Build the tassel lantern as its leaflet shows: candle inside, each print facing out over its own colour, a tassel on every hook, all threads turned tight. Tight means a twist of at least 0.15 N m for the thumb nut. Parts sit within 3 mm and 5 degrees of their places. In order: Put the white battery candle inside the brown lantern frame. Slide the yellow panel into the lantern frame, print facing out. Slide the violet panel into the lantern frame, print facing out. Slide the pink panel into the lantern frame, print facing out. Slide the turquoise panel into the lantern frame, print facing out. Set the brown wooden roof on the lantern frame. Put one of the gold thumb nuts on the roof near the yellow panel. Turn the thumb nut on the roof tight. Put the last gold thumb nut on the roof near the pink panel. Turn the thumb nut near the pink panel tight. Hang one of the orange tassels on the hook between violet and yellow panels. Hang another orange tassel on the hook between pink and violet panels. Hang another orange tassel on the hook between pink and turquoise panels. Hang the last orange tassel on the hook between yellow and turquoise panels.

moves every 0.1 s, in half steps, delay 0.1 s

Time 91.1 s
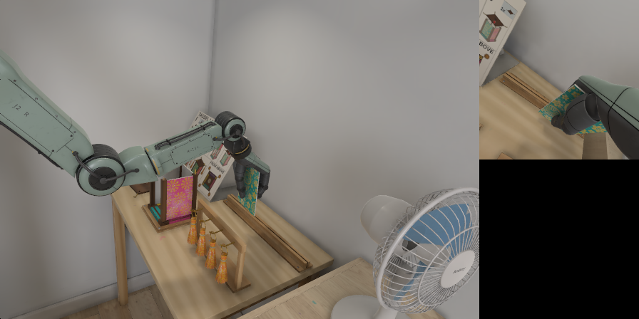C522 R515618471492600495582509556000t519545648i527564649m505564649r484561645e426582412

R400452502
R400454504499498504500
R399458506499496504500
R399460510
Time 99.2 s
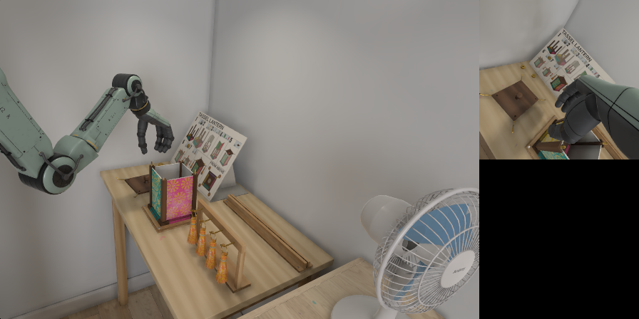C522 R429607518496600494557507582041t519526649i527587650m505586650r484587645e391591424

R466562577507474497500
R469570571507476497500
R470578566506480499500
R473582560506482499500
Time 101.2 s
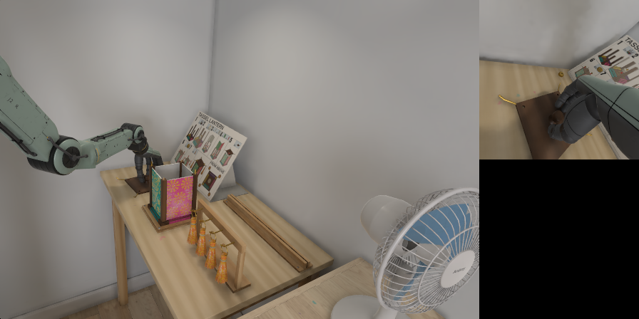C522 R415653549500600500527500596042t519526649i527587650m505587650r484587645e389585437

hold
Rt501502500i500499500m500498500r500499500
Rt501506500i500495500m500495500r500495500
Rt500509500i500492500m500492500r500492500
Rt500511500i500490500m500490500r500490500
Rt500511500i500489500m500489500r500489500
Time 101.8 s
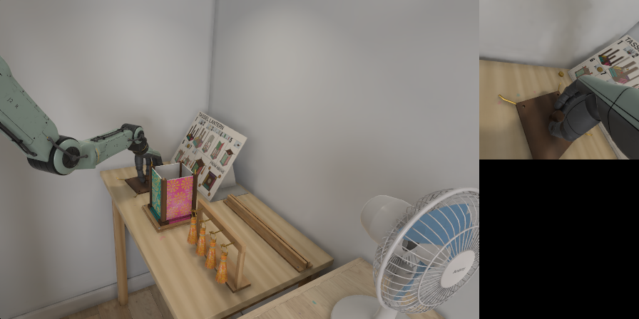C522 R415653549500600500527500596029t519533649i527581650m505581650r484581645e389585437

Rt500500499i500499500m500499500r500494500
Rt500503498i500499499m500501499
Rt501509497i499497498m500500498
Rt501512497i499494498m500497499
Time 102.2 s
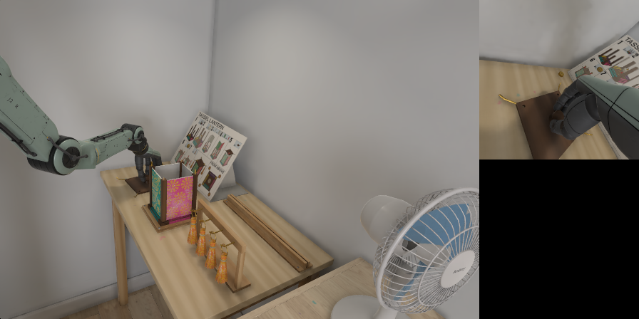C522 R415653549500600500527500596020t520537648i528576650m505577650r484573645e389585437

Rt501506498i500497499m500498499
Rt501506499i500495499m500497500r500499500
Rm500497499
Rt500506499
R500496500t500507498i500495499m500497499r500498500
R500476500
R500452500
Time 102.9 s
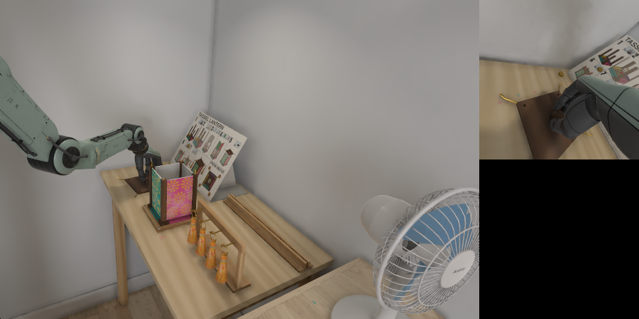C522 R415653549500600500527500596018t520539648i527576650m505576649r484572645e389585437

R500424500t501508498i500494498
R500406498
R500394500t501510498m500496499
R500392500t501511497i499493498
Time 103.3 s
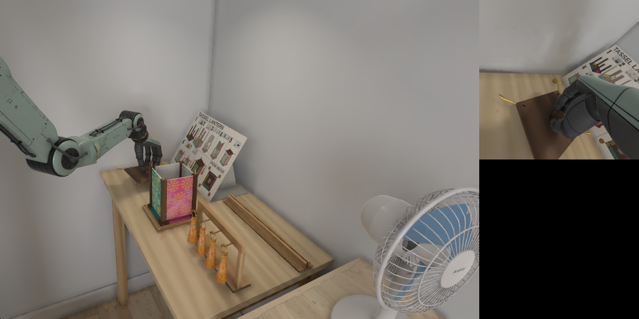C522 R415638549500600500527500596018t519539648i528575649m505576650r484571645e388585436

R500390500t501512497
R500392498i499492498m501495498
R511400486
R524410468500502500500
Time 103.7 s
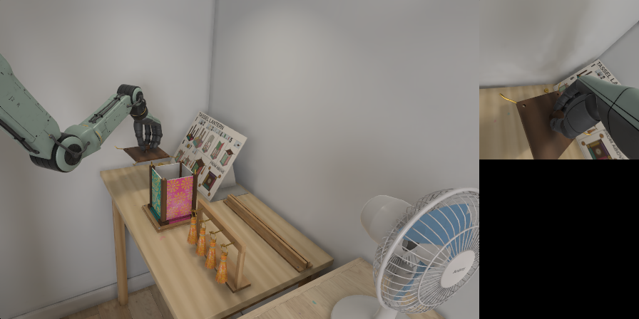C522 R415615549500600500527500596017t520539648i527576650m505575650r484571645e389583439

R539432444500504502500
R553454424498506502500
R560470416498506500500
R563478412498506500500
